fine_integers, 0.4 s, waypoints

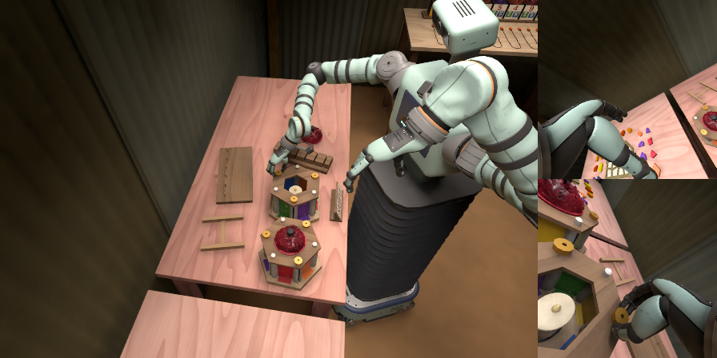R 471 -161 1022, 0 0 -100, 97 24 0, 23, tips 13 20 104, 20 56 105, 5 55 105. L 421 343 1529, 0 0 -100, -100 0 0, 81, tips 13 10 103, 18 -89 104, 3 -90 105. Base. Camera 685 683 1987, -13 -64 -76, -97 24 -3
47053,-16075,102227,19325,24757,-37,2256,1266,2032,10440,1966,5631,10479,490,5464,10537,42097,34272,152906,-22210,22197,-35,8060,1272,1031,10332,1781,-8903,10426,346,-8953,10525,0,0,0

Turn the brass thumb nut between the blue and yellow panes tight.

47009,-16118,102127,19829,24368,-54,1958,1271,2213,10380,1969,5064,10532,564,5441,10474,42118,34277,152897,-22218,22205,-33,8060,1272,1031,10332,1781,-8903,10426,346,-8953,10525,-6,-13,0
